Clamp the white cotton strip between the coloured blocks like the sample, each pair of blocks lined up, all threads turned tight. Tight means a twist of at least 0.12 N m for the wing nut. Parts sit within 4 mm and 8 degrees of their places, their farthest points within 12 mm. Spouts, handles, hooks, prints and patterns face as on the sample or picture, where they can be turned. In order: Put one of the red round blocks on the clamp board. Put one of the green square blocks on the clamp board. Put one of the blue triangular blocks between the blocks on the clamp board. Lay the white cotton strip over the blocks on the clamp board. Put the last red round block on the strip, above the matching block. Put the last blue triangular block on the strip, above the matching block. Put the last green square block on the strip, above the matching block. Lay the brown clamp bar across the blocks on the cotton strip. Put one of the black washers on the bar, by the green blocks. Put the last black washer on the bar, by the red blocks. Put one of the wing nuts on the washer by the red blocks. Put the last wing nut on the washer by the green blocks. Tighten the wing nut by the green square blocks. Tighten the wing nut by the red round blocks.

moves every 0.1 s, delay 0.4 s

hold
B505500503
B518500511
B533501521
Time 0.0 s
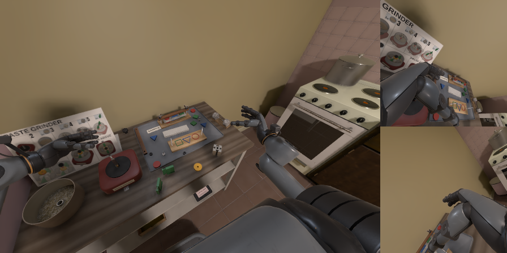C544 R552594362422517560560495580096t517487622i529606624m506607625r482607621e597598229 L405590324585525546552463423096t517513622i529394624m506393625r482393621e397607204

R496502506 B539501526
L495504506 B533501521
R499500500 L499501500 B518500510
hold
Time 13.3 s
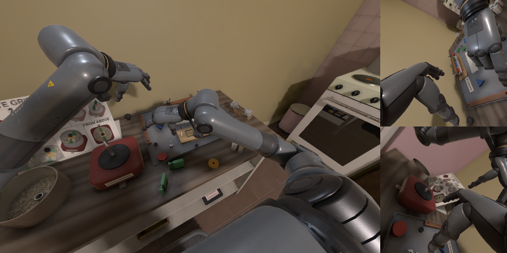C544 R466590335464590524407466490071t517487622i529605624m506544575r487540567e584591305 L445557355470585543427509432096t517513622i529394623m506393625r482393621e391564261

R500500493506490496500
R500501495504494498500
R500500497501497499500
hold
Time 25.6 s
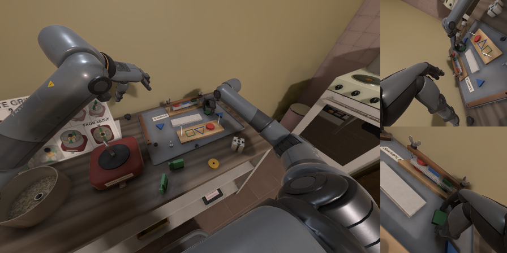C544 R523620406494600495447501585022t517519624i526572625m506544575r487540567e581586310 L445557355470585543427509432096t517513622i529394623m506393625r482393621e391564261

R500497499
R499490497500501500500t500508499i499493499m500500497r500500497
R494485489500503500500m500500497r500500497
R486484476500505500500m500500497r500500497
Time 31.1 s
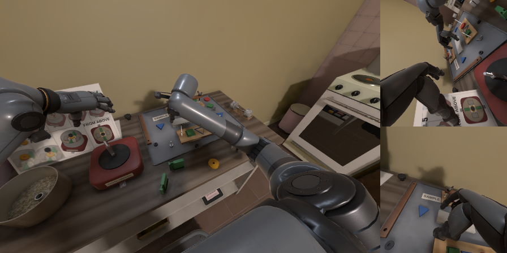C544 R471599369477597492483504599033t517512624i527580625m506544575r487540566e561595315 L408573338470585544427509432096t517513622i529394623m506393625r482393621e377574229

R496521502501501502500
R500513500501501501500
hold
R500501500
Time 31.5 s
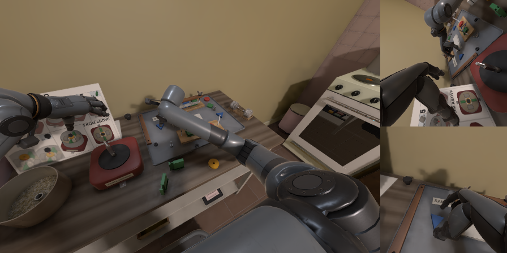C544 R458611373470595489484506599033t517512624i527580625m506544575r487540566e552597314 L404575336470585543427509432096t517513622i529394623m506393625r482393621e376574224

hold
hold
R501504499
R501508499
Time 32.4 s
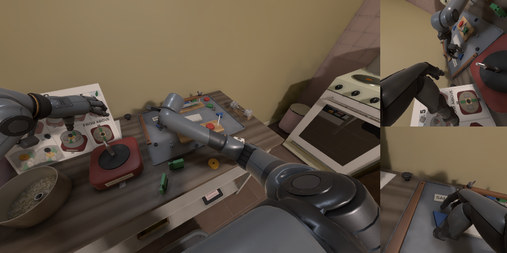C544 R457618373469595491485505599033t517512624i527580625m506544575r487540566e552600312 L404575336470585543427509432096t517513622i529394623m506393625r482393621e376574224

hold
Rt500505500i500494500
Rt500510500
Rt500505500
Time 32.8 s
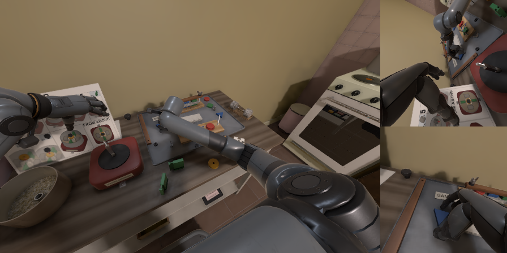C544 R457621373469595491485505599033t517512624i527580625m506544575r487540566e552600311 L404575336470585543427509432096t517513622i529394623m506393625r482393621e376574224

Rt500504500i500494500
Rt500500499i500497499
Rt500503499i500494499m500500498r500500499
R500496499i500496499m500500497r500500498
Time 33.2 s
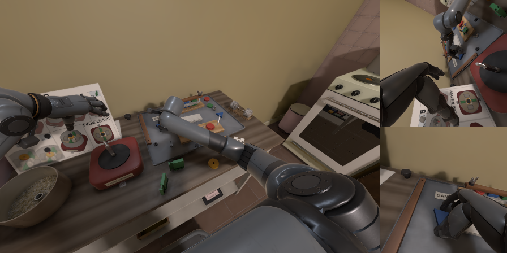C544 R457621373469595491485505599025t517518624i526576626m506544575r487540566e553601311 L404575336470585543427509432096t517513622i529394623m506393625r482393621e376574224

R500488499t500504500r500500497
R500476500m500500497
R502465500500499500500r500501498
R510460498
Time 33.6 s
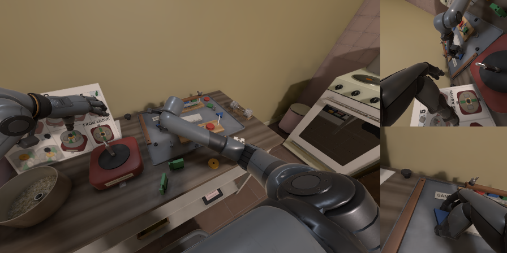C544 R457621373469595491485505599023t517519623i526573625m506544574r487540566e553601311 L404575336470585543427509432096t517513622i529394623m506393625r482393621e376574224

R524461496500499500500
R537468494500498500500
R545478492e534496493
R550487491499498500500
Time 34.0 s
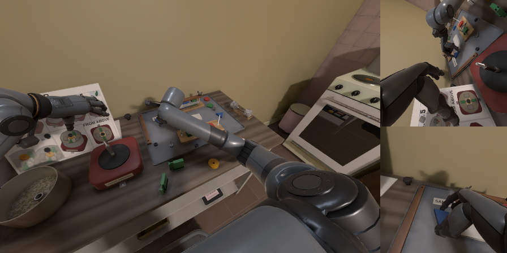C544 R458609373469595491484505599022t517519624i526572625m506544570r487541563e552598314 L404575336470585543427509432096t517513622i529394623m506393625r482393621e376574224

R552494491499497500500
R552501491
R552506491500498499500
R550513492500497499500
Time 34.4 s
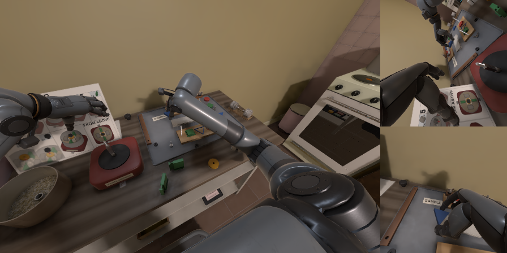C544 R474597370469595490482504598022t517519624i526572625m506544570r487541563e561596313 L404575336470585543427509432096t517513622i529394623m506393625r482393621e376574224

R547520492
R537527493500498500500
R523533496
R511531499
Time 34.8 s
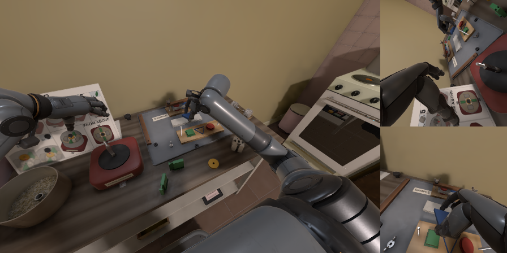C544 R497598367469595489479504598022t517519624i526572625m506544570r487541563e579597303 L404575336470585543427509432096t517513622i529394623m506393625r482393621e376574224

R504523500499500499500
R500514500
hold
hold
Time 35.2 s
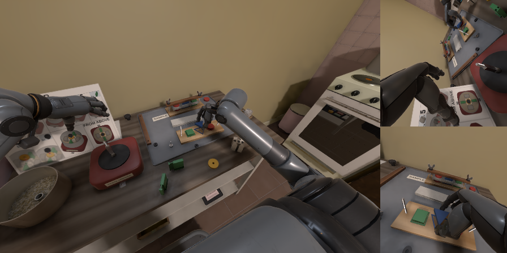C544 R511610365469594488476504597022t517519624i526572625m506544570r487541563e589601288 L404575336470585543427509432096t517513622i529394623m506393625r482393621e376574224

hold
R499501499500502499500
R499502499499503498500
R499502500
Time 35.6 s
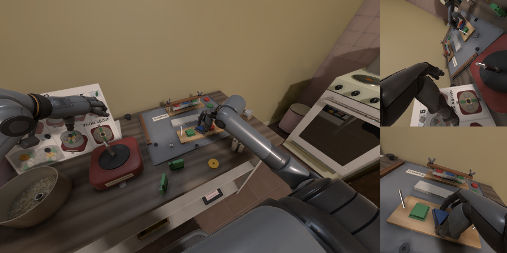C544 R511615364470595487476505597022t517519624i526572625m506544570r487541563e590602285 L404575336470585543427509432096t517513622i529394623m506393625r482393621e376574224

R500503500
R500503500
R500502500
R500501500
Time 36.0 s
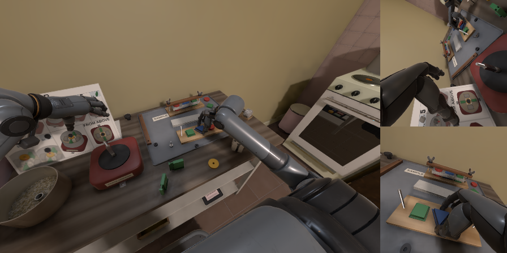C544 R511616364471595488479506598022t517519624i526572625m506544570r487541563e590602285 L404575336470585543427509432096t517513622i529394623m506393625r482393621e376574224

hold
hold
Rt501502500
Rt500501500i500499500
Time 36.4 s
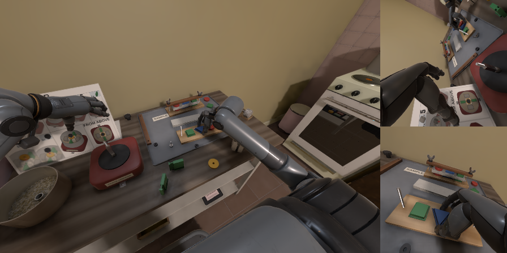C544 R511617364471595487479507597022t517519624i526572625m506544570r487541563e590602285 L404575336470585543427509432096t517513622i529394623m506393625r482393621e376574224

Rt500499500i500501500
Rt500499500i500502500
Rt500498500i500502500
Rt500497500i500503500
Ri500503500m500500501
Rm500500502r500499502
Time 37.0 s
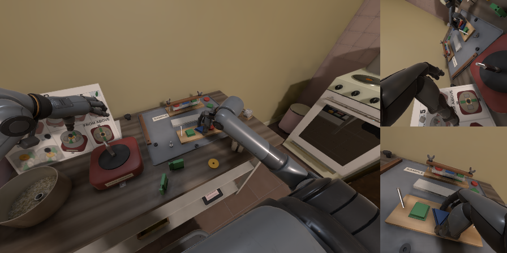C544 R511617364471595487479507597023t517519624i526573625m506544570r487541563e590602285 L404575336470585543427509432096t517513622i529394623m506393625r482393621e376574224

Rm500500503r500499503
Rm500500503
Rr500500502
Rm500500502
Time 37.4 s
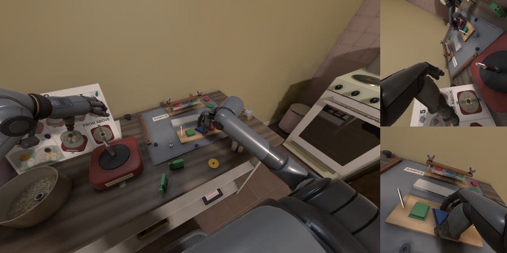C544 R511617364471595487479507597028t516516624i526577625m506544571r487541563e590602285 L404575336470585543427509432096t517513622i529394623m506393625r482393621e376574224

Rr500500501
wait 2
R499493500500500499500t500495500i500505500
R497487502501500497500t501491500i501509500
R493486507503499493500
R489489510504498489500t500495500
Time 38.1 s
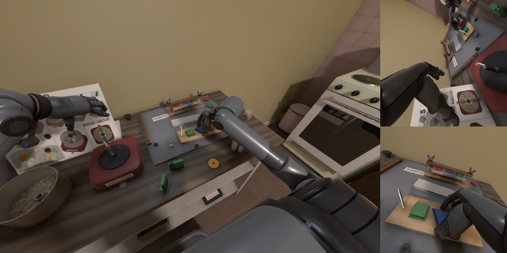C544 R511617364471595487479507597028t516515624i526577625m506544575r487540566e590602285 L404575336470585543427509432096t517513622i529394623m506393625r482393621e376574224

R486491513505498486500i500501500
R485494515506497485500
R485495515507497485500
R484497515507497484500
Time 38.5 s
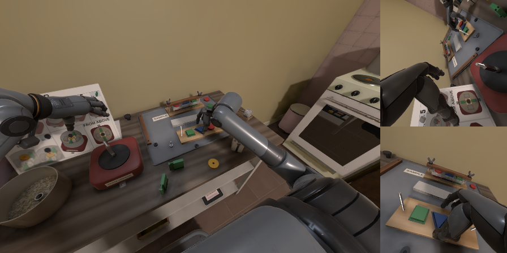C544 R510613366477597489478506597039t517508624i527585625m506544575r487540566e588600290 L404575336470585543427509432096t517513622i529394623m506393625r482393621e376574224

R484498515507497484500
R484499514507497484500
R485500514507497485500
R484501514508497485500
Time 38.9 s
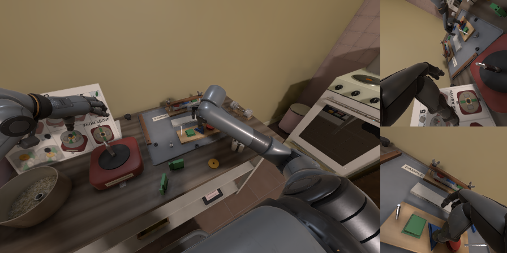C544 R504610372499600498475502597042t517506624i527586625m506544575r487540566e582594303 L404575336470585543427509432096t517513622i529394623m506393625r482393621e376574224

R485503514508497485500
R485504514508497485500
R486506513507497487500
R489509510506498489500
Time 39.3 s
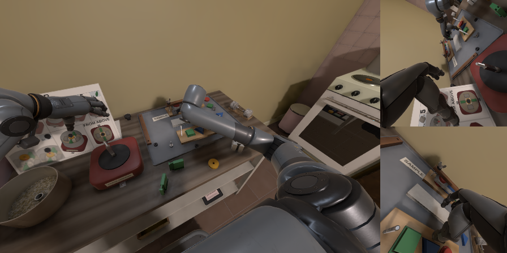C544 R498609379523597509471498596042t517506624i527586625m506544575r487540566e572590313 L404575336470585543427509432096t517513622i529394623m506393625r482393621e376574224

R494512506504498494500
R498512502502499498500
R500507500
R500503500
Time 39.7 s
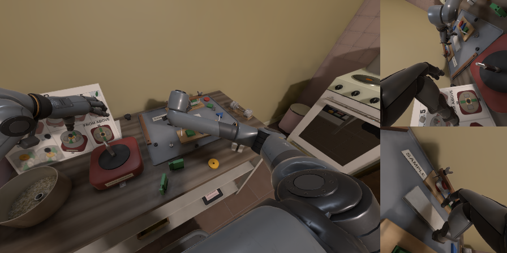C544 R492611386543588521466494594042t517506624i527586625m506544575r487540566e563587319 L404575336470585543427509432096t517513622i529394623m506393625r482393621e376574224

hold
hold
R500504500
R500508500
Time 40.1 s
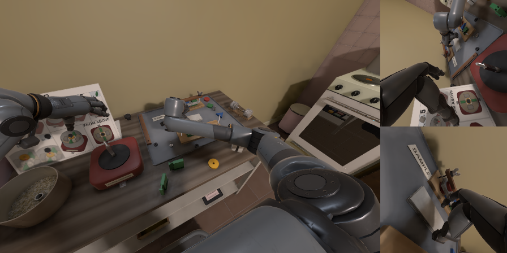C544 R491615387549584525464492593042t517506624i527586625m506544575r487540566e560587320 L404575336470585543427509432096t517513622i529394623m506393625r482393621e376574224

R500510500
R500509500
R499506500
R500504500
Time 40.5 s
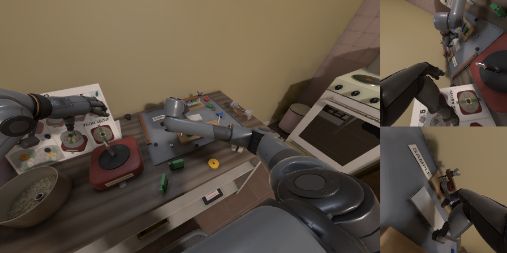C544 R491616388548584525464492593042t517506624i527586625m506544575r487540566e560588320 L404575336470585543427509432096t517513622i529394623m506393625r482393621e376574224

hold
hold
hold
R500500499t500503500i499495500
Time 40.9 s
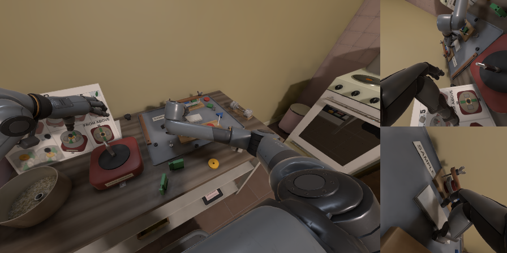C544 R490620388548584525464492593042t517506624i527586625m506544575r487540566e560589319 L404575336470585543427509432096t517513622i529394623m506393625r482393621e376574224

hold
Rt500503500
Rt500503500i499495500
hold
Rt500503500i499495500
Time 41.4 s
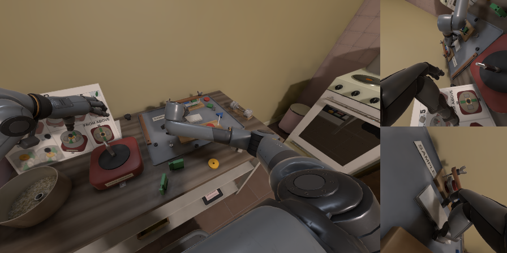C544 R491620388548584525464492593040t516507624i527583625m506544575r487540566e560589319 L404575336470585543427509432096t517513622i529394623m506393625r482393621e376574224

Rt500503500i499495500
Ri499494500
Rt501501500i500497500
Rt501506500i500494499m500500498r500500498
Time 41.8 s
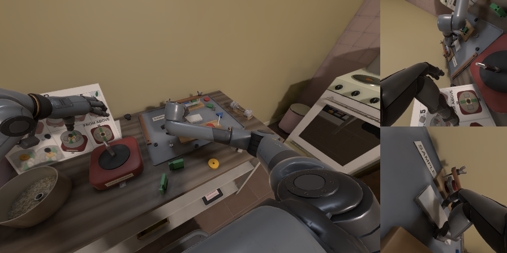C544 R491620388548584525464492593034t517510624i526578625m506544575r487540566e560589319 L404575336470585543427509432096t517513622i529394623m506393625r482393621e376574224

Rt501510499i499490498m500500497r500500497
Rm500500497
R500496499t501512499i499489498m500500497r500500497
R501489499m500500497r500500497e502494504
R504480495i499489498m500500497
R509472489500499500500m500500497r500500497
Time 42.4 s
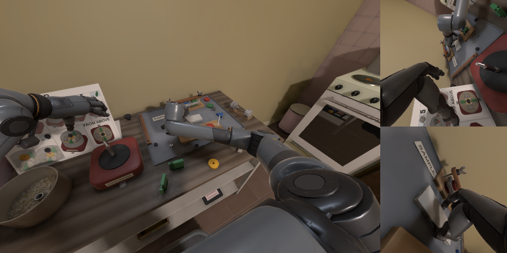C544 R491620388548584525464492593032t517511624i526575625m506544573r487540565e560589319 L404575336470585543427509432096t517513622i529394623m506393625r482393621e376574224

R515467482
R520464477500499500500m500500497r500501497
R523465472
R526469470500499499500m500500497r500501498e527490493
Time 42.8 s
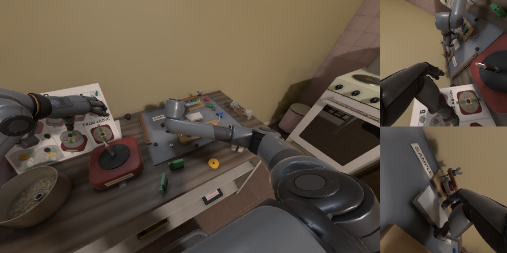C544 R491615386548584525464492593031t516512624i526575625m506544570r487540561e561587319 L404575336470585543427509432096t517513622i529394623m506393625r482393621e376574224

R525483470500498499500
R523506473
R517524481499500500500m500501499r500501499
R508533492
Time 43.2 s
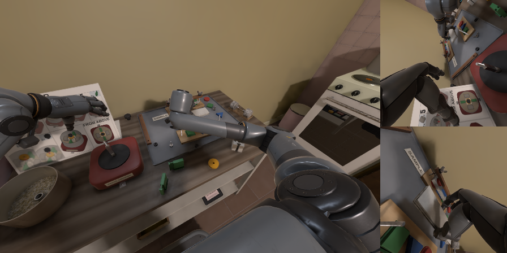C544 R499600377547584527463492592031t516512624i526575625m506544566r487541558e570584318 L404575336470585543427509432096t517513622i529394623m506393625r482393621e376574224

R501531498
R499522500
R500512500
R500505499
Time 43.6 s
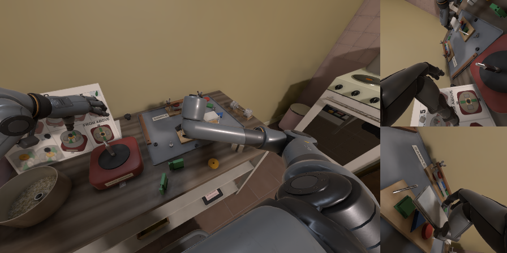C544 R509601366547584528461492592031t516512624i526575625m506544564r487542557e582584312 L404575336470585543427509432096t517513622i529394623m506393625r482393621e376574225

hold
R500500500
hold
R500500501
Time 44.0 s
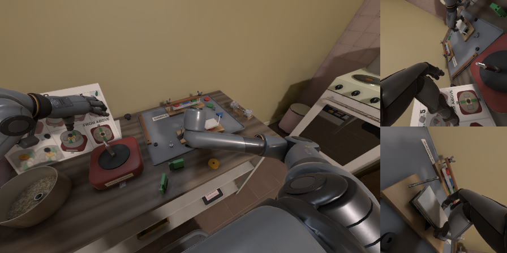C544 R509611365547584527461492592031t516512624i526575625m506545564r486542556e583587308 L404575336470585543427509432096t517513622i529394623m506393625r482393621e376574224

R499501502500502500500
R498502502
R499503502500501500500
R500503501
hold
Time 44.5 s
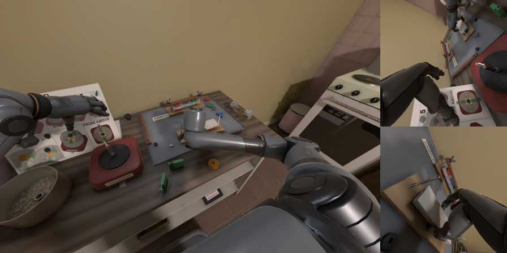C544 R509611366547584527461492592032t516512624i526575625m506545564r486542556e583587309 L404575336470585543427509432096t517513622i529394623m506393625r482393621e376574224

R500501499
hold
hold
hold
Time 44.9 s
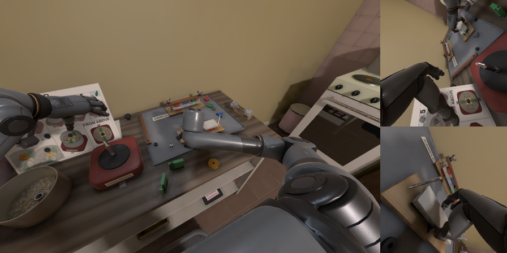C544 R509613366548584526463492593032t516512624i526575625m506545564r486542556e582588309 L404575336470585543427509432096t517513622i529394623m506393625r482393621e376574224

Rt501506500i499494499
Rt499500500i500499500
Rt500499500i500501500
Rt500499500i500502500
Rt500498500i500502500
Rt500497500i500503500
Rt501496500i501506500m500499504r500499504
Rt501499500m500499507r500498506
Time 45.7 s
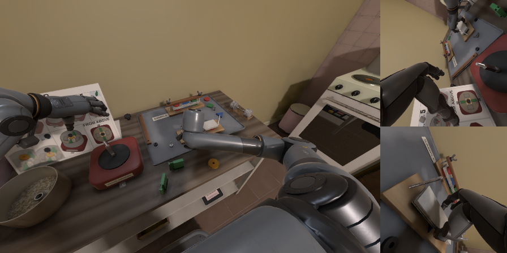C544 R509613366548584526463492592034t515510624i526576625m506545564r486542556e582588309 L404575336470585543427509432096t517513622i529394623m506393625r482393621e376574224

Rt501501500m500499507r500498508
Rt501502500m500500506
R500495500m500500504r500500504
R500487500m500500503
R501478505499502502500
